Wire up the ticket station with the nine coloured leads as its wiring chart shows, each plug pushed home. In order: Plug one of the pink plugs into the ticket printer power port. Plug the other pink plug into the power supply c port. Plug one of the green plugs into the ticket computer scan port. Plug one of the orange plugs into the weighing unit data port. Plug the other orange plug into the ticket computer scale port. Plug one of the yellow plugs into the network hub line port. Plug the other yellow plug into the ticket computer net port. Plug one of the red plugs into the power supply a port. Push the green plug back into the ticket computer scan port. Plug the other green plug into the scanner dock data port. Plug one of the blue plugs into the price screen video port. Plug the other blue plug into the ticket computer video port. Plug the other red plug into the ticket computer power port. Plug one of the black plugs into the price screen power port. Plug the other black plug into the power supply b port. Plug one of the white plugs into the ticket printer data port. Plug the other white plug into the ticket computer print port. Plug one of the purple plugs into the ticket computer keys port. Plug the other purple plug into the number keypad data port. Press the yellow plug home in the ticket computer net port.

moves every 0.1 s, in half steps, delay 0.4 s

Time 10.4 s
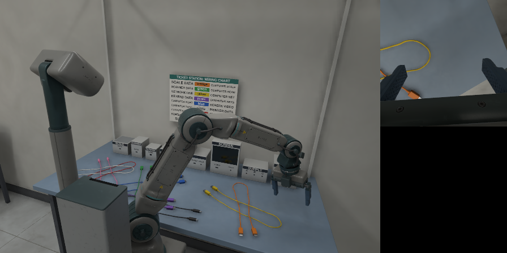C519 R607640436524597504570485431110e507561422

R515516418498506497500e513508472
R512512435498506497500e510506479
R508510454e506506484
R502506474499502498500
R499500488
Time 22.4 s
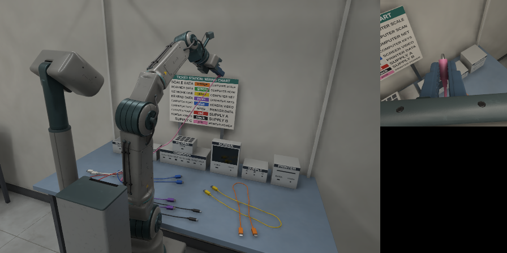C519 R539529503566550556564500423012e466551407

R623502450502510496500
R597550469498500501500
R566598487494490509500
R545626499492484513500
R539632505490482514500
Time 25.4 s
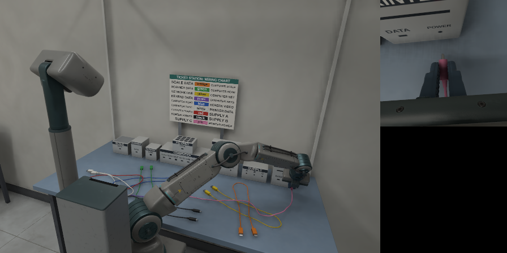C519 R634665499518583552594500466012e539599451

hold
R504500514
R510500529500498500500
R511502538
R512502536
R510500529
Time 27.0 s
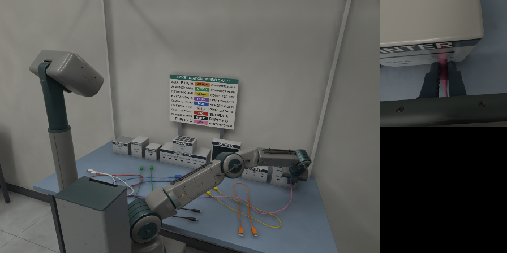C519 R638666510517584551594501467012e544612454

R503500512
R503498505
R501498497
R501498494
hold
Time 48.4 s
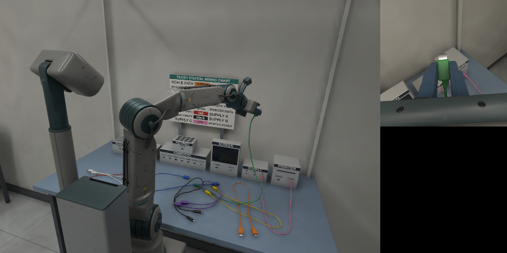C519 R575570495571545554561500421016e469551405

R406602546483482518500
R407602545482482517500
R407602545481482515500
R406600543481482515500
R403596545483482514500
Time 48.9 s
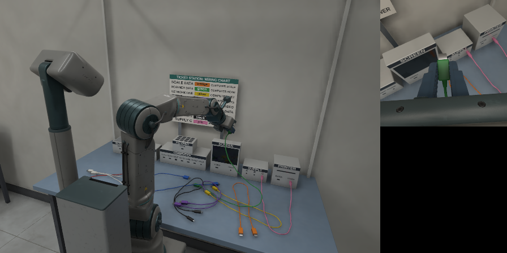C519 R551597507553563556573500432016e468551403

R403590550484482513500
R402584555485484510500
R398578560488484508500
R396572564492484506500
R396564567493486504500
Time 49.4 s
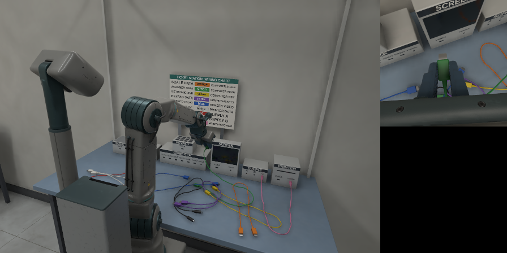C519 R526623519535578552583500444016e468550412

R397560568493486504500
R395558570495486503500
R398558570495486503500
R405560570497488502500e465528581
R417560567497490502500
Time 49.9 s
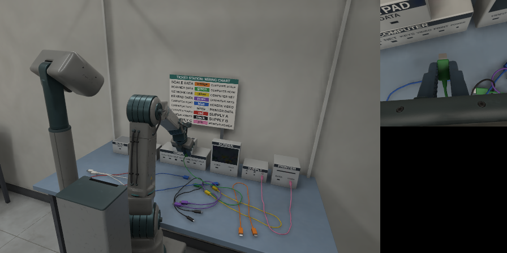C519 R499642535524584548590500456016e467552430

R440556559498490501500
R467550548498494501500
R487540535
R497528524500498500500
R502514511
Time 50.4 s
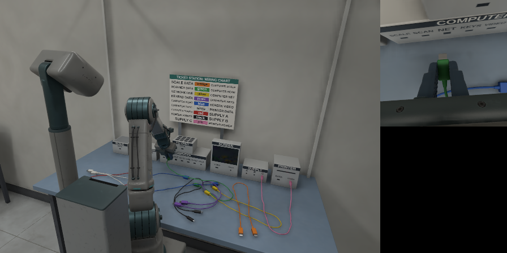C519 R475658553517587546594500466016e459558451

hold
hold
hold
R504500514
R507500524
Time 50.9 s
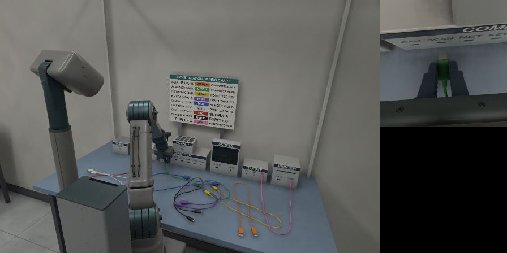C519 R472666560516587546595500468016e457564461

R509500528498502501500
R508500523
R507498522
R508500523
R509500521
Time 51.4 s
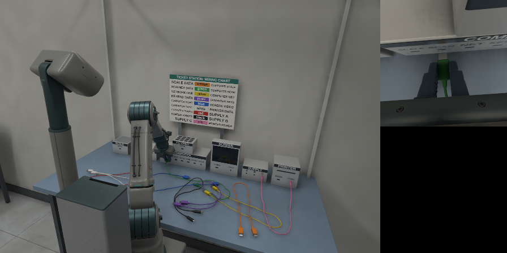C519 R473666563516587546595500468016e458565463

hold
hold
R502498503
R499498498
R499498496
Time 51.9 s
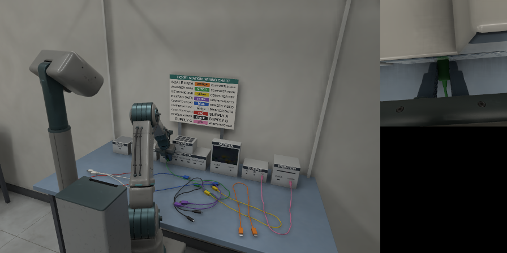C519 R474666566515588544595500468016e459567467

hold
hold
R501498497500500500510
hold
hold
hold
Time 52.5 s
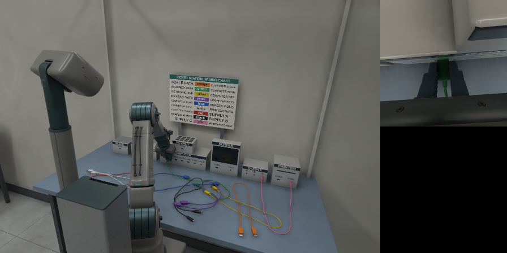C519 R474666566515588546595500468016e459567466

R499496496
R501474480500504500500
R505452456498512501500
R526442423492528503500
R550450395487546506505
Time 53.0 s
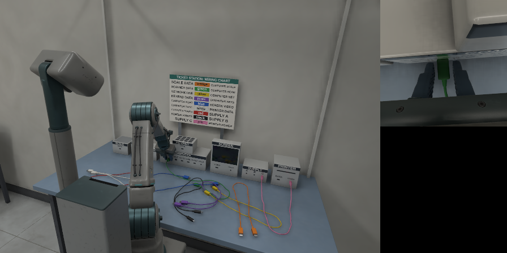C519 R474666566515588546595500468026e459567466

R568462381485560510500
R574474377485566510500
R576480375486568512500
R576482375486570514500
R576480375489570517500
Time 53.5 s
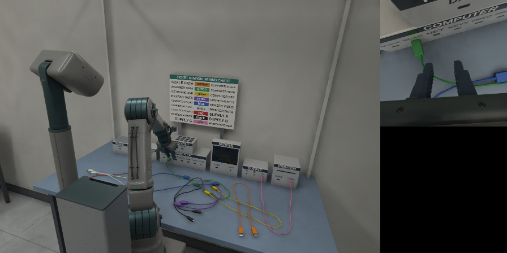C519 R481655548522591536584501446031e458560453

R575482378489568517500
R575482378494570516500
R576484380496570515500
R581490384498572508500
R586496390498572501500
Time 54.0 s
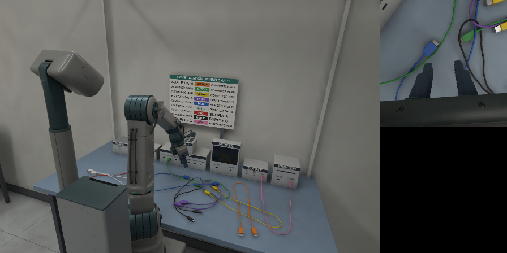C519 R500649517525596511538501407031e463553436

R589502398497572495500
R590508404493572490500
R592514410489570483500
R592518415487568480500
R592518415482568481500
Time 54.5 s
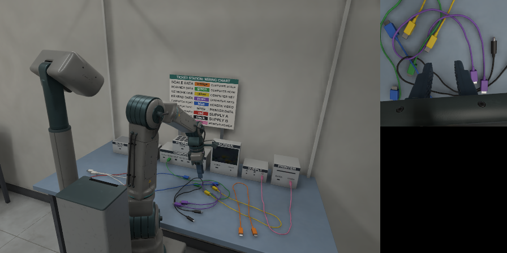C519 R521646487518598496476501403031e469551422

R592518415481568482500
R589518417478568486500e527530609
R586518417478568488500
R581522423476564489500
R572528428478558493500
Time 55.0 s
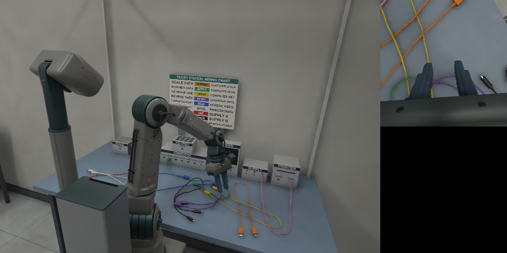C519 R545650464522593472423499436031e472552430

R556538444482546495500
R542546458489534498500
R522544478494518499500
R506534491
R500518500
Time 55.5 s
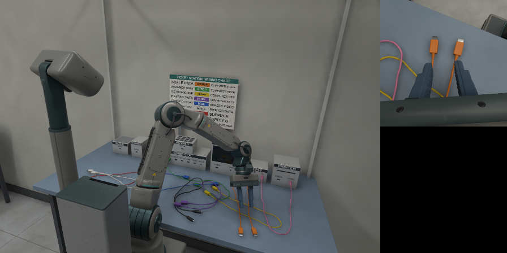C519 R566657444506584446401499488031e484564458

hold
hold
hold
R502514489
R506526477
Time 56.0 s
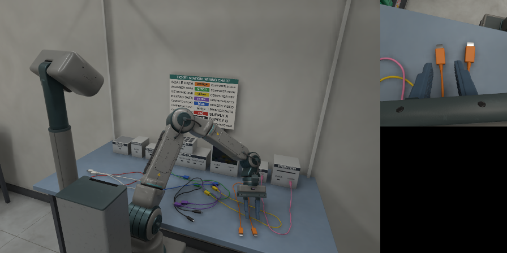C519 R570665440500582443400500500031e494573467

R506534472
R505532475
R502528482
R500520486
R500512493499500498500
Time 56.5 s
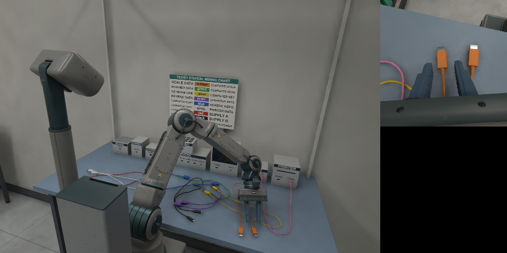C519 R571669437500582443400499500031e496574467

hold
hold
R500500500
R499500498500500500469
hold
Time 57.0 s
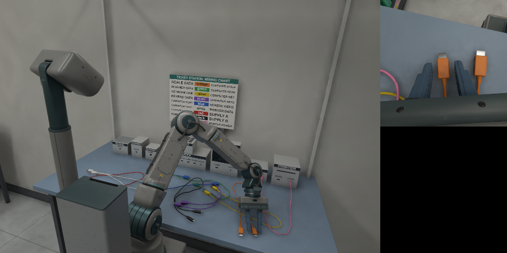C519 R571675433500582442400500500031e499576468

hold
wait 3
R499468503
R496434505500498500500
R478410517500490500500
R456412534500480500500
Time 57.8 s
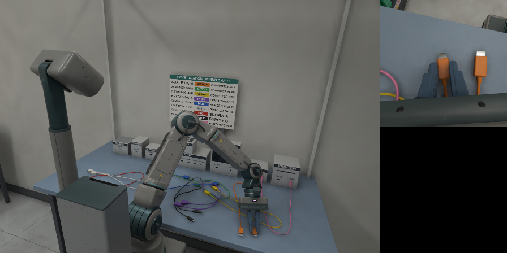C519 R571675433500582442400500500016e499576469

R431438555498470501500e411442446
R414472569498462501500
R408494575498458501500
R405500577499456503500
R405502577499458503500
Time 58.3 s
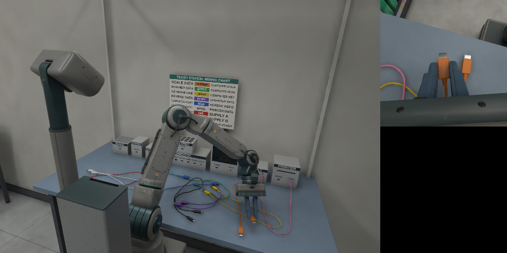C519 R567659437505582443400501492016e488567461

R406502579500458500500
R404502580500458500500
R404502580500456500500
R406502579501456502500
R404502580501458502500
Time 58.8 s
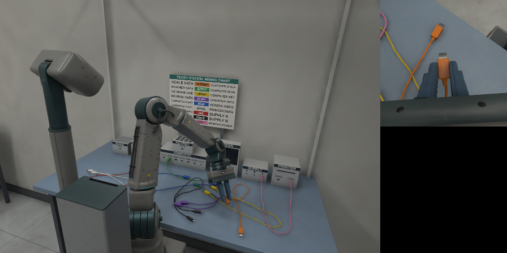C519 R543655456525582448410500456016e468557446

R404502580498458501500
R404502583498456501500
R404502583500456500500
R403502581501458502500
R403502581501458502500
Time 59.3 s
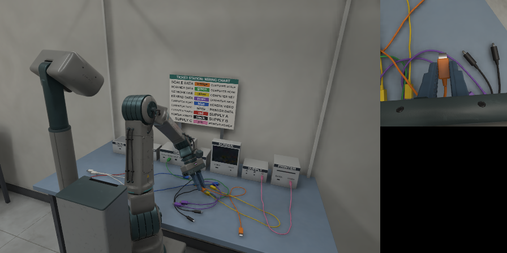C519 R518655477544582462434500425016e461554437

R401502582500456500500
R401500582500456500500
R401502582500456500500
R402502584501456502500
R399502583501456502500
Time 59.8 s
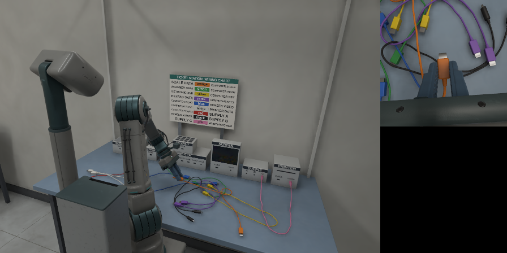C519 R492656498555581481467500406016e453555439

R399502583500456500500
R399502583500456500500
R399502583501456502500
R398500582503456501500
R397500583503456501500
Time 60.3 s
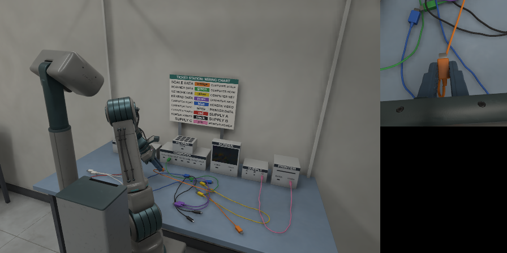C519 R466656519558581503507499400016e443559446

R394502582500456500500
R397502583500456500500
R397502583501456502500
R395500581501456502500
R395502581503456501500
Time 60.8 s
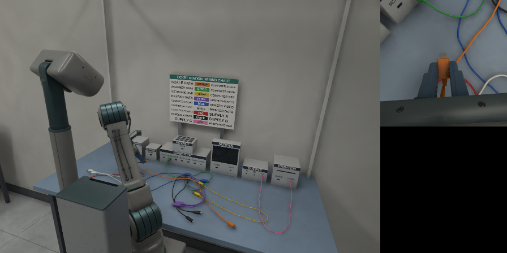C519 R438656541552581526545500411016e433565453

R394502582503456501500
R395502581500456500500
R403506581500458500500
R413514579501462502500
R439528571503472501500
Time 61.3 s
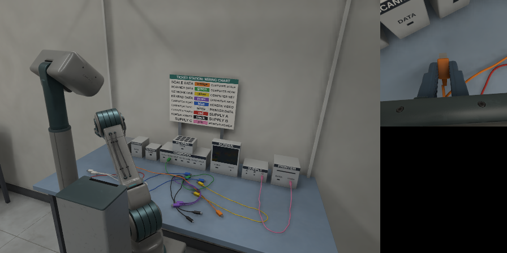C519 R411657562538581544576500434016e425576464

R468538560503482501500
R490536543501490502500
R503526527
R506514513
hold
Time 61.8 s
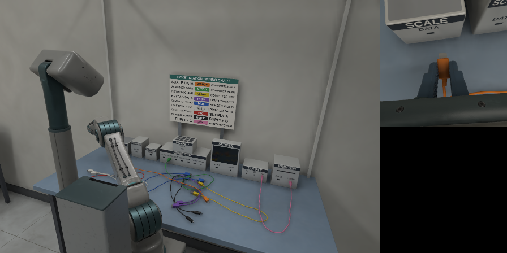C519 R387660582522581554593499463016e419592477

hold
hold
hold
R509498513
R515498526
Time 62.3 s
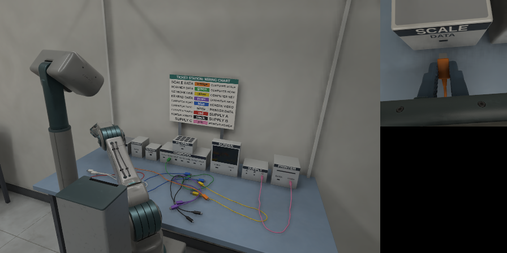C519 R386666588519581556595500467016e419599482

R515500531
R509500525
R506500520
R508500523502500499500
hold
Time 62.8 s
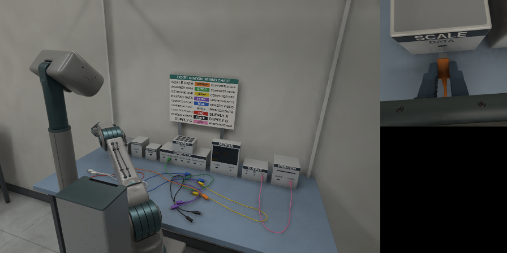C519 R388666591519581555595500467016e420601484

R507500517
R506500513
hold
hold
R502500503
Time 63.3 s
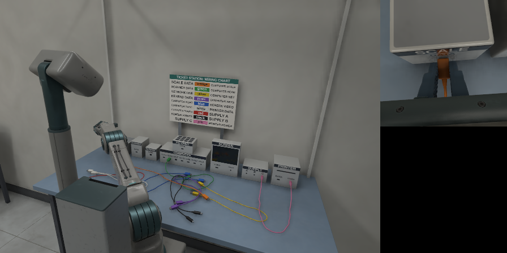C519 R389665595520581555594499467016e420606487

R501500497
R499500496
R499500496
hold
hold
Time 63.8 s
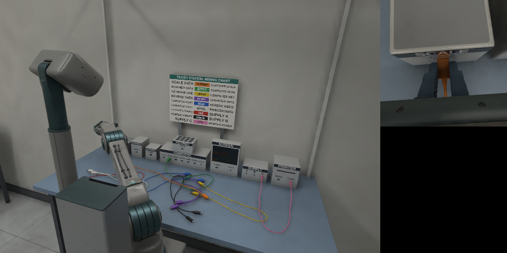C519 R389665595519581555595500468016e421605487

R499498496500500500510
hold
hold
hold
R502488489498502501500
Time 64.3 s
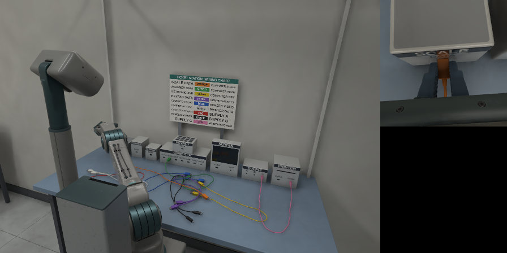C519 R389665595519581556595500468017e420604486

R505466468497506499500
R527454443492516503500
R565460421487532506500
R599476410482544509505
R612490409479550512500
